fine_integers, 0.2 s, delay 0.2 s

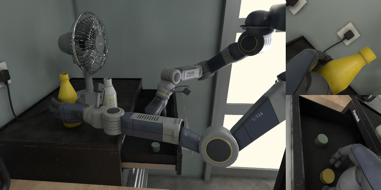R 479 -60 883, 0 0 -100, 61 80 0, 50, tips 15 14 124, 24 79 125, 6 80 125, -10 40 66, -21 39 59. L 800 35 1060, 49 -87 0, -87 -49 0, 89, tips 15 5 125, 21 -99 125, 4 -99 125, -12 -99 122, -28 -98 106. Camera 447 680 1351, 11 -92 -38, -99 -11 -3
47906,-5959,88312,-10031,-29743,49,4988,1501,1450,12420,2386,7909,12522,636,7966,12518,-964,3998,6559,-2126,3932,5919,80036,3529,105996,15783,-9169,15796,8856,1518,498,12458,2097,-9855,12536,410,-9860,12524,-1242,-9885,12159,-2787,-9770,10582

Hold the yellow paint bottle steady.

47940,-6039,86755,-10042,-29759,45,5019,1512,1387,12430,2383,7950,12531,606,7964,12530,-967,4006,6555,-2091,3931,5988,81143,1519,105987,15813,-9158,15809,8877,1530,526,12453,2094,-9863,12497,407,-9834,12525,-1244,-9869,12161,-2813,-9992,10508
